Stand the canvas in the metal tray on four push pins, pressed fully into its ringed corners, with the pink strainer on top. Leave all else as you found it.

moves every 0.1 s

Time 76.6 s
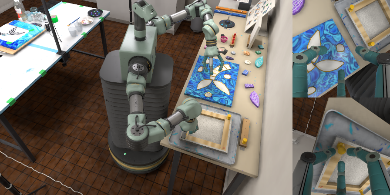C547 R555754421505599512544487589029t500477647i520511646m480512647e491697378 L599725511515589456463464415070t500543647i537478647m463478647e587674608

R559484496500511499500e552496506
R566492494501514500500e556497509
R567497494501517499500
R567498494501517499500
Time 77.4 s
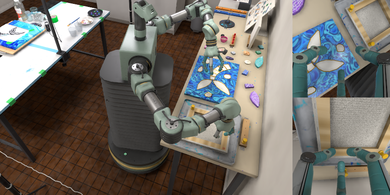C547 R600751417511599511572484567029t500477647i520511646m480512647e527697386 L599725511515589456463464415070t500543647i537478647m463478647e587674608

R568499494500517498500
R565500495500516498500
R559504495500513498500
R549508496499509499500
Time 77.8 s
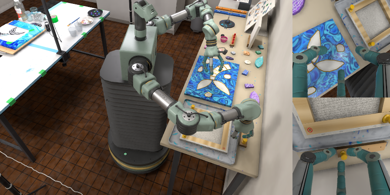C547 R620751415513599510583483554029t500477647i520511646m480512647e545697397 L600725511515589456463464415070t500543647i537478647m463478647e587674608

R531508497
R514504499499502499500
hold
hold
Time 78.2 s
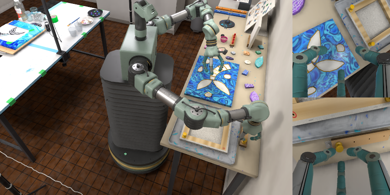C547 R631754414514599509586483549029t500477647i520511646m480512647e552698403 L600725512515589456463464415070t500543647i537478647m463478647e587674608

hold
R499499501
R499507501
R499520501
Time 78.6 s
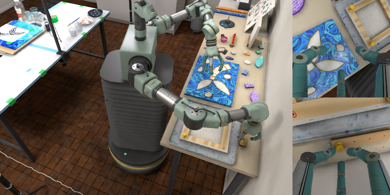C547 R631754414515599509585483549029t500477647i520511646m480512647e551699403 L600725511515588456463464415070t500543647i537478647m463478647e587674608

R498528501
R498527501
R498518501
hold
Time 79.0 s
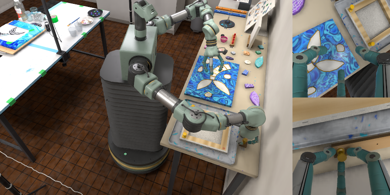C547 R631763414515599509585483549029t500477647i520511646m480512647e551704404 L600725511515589456463464415070t500543647i537478647m463478647e587674608

hold
hold
Rt500506500i496498501m504497500
hold
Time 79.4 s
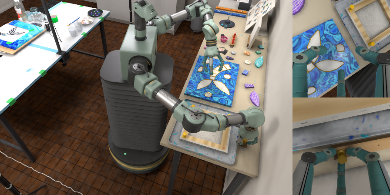C547 R631764414515599509585483549028t500478647i519511646m481511647e551704403 L599725511515589456463464415070t500543647i537478647m463478647e587674608

Rt500506500i496498500m504497500
Rt500506500i495497500m505498500
Rt500506500i495497500m505498500
Rt500506500i495497500m505498500
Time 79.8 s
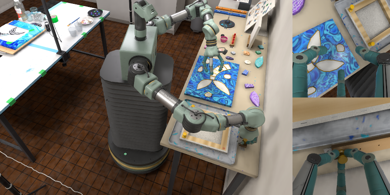C547 R631764414515599509585483549013t500487647i513507647m487508647e551704403 L600725511515589456463464415070t500543647i537478647m463478647e587674608

Rt500506500i495497500m505497500
Ri499499500m501499500
Rt500510494i487493492m512493492
Rt500518488i476486482m523486483
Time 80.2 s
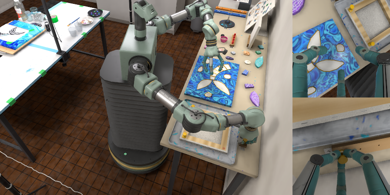C547 R631764414515599509586483549008t500490647i511506647m489507646e551704403 L599725511515589456463464415070t500543647i537478647m463478647e587674608

Rt500525482i468482473m531482474
Rt500524484i470483475m529483476
Rt500522485m529484477
hold
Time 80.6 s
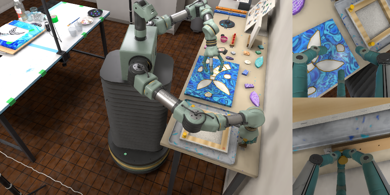C547 R631764414515599509585483549006t500491646i511506646m489506646e551704403 L600725511515589456463464415070t500543647i537478647m463478647e587674608

hold
R499490501
R498480500
R490466498
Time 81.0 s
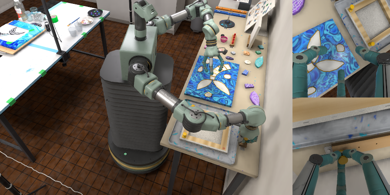C547 R631761414515599509585483549006t500491646i511505646m489506646e551703403 L600725511515589456463464415070t500543647i537478647m463478647e587674608

R481458495500499500500
R469461492499497501500
R461470489499494503500
R453482486498491504500
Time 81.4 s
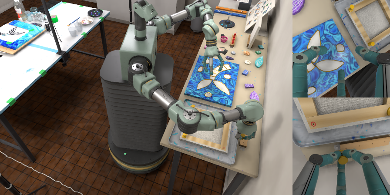C547 R620749410513599508584485553006t500491646i511505646m489506646e544696397 L599725511515588456462464415070t500543647i537478647m463478647e587674608

R450493485497490505500i469485476
R450506485497491505500
R454516487498493504500
R468518491
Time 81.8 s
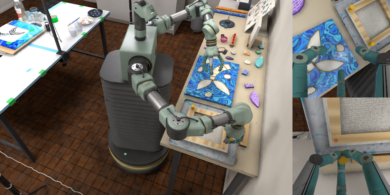C547 R606750405508599506579490561006t500492646i511506646m489506646e531695389 L599725511515588456463464415070t500543647i537478647m463478647e587674608

R483516496
R495509500
hold
hold
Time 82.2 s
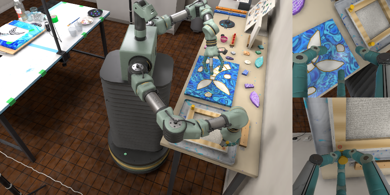C547 R602755404507600506578491562006t500492646i511506646m489506646e528698387 L600725511515589456463464415070t500543647i537478647m463478647e587674608

hold
hold
R498501500502500498500
R497505500503500497500
R496507499504500496500
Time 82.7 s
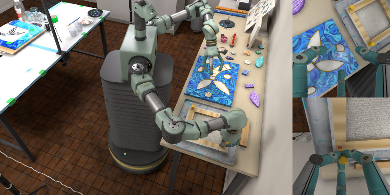C547 R602756404509599508578488562006t500492646i511506646m489506646e527698386 L600725511515589456463464415070t500543647i537478647m463478647e587674608

R496508499505500496500
R496509500
R498510500
R499511501
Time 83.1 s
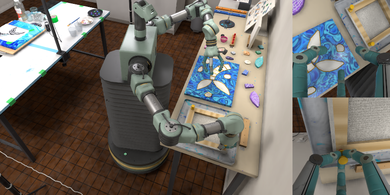C547 R601760404512599512577483561006t500492646i511506646m489506646e524701385 L599725511515589456462464415070t500543647i537478647m463478647e587674608

R499512501
R499512502
R499514501
R499512501
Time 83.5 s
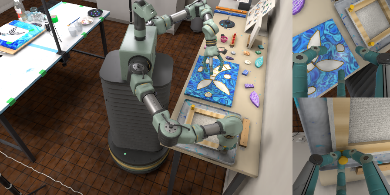C547 R601762404513598512577482561006t500492645i511506646m489506646e524702385 L599725512515588456462464415070t500543647i537478647m463478647e587674608

hold
Rt500521486i469486475m530485477
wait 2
R499502501
R499499501t500516490i475489483m523488484e503496501
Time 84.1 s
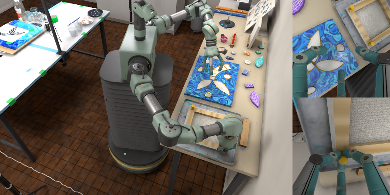C547 R601763404513598512577483561006t500492645i511506646m489507646e524703385 L599725512515588456463464415070t500543647i537478647m463478647e587674608

R499498502t500506497i491496495m509496495
Rt500499500i501500500m499500500
Rt500498500i502501500m498501500
Rt500497500i502501500m497501500
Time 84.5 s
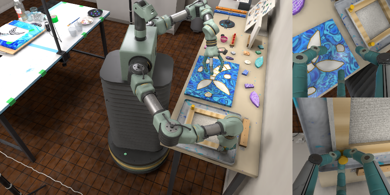C547 R601763404512599512577483561010t500490646i513507647m488507646e524702385 L600725511515589456463464415070t500543647i537478647m463478647e587674608

Rt500496500i503502500m497502500
R499498501t500488500i508505500m491505500
Ri506504500m493504500
Rm496502500
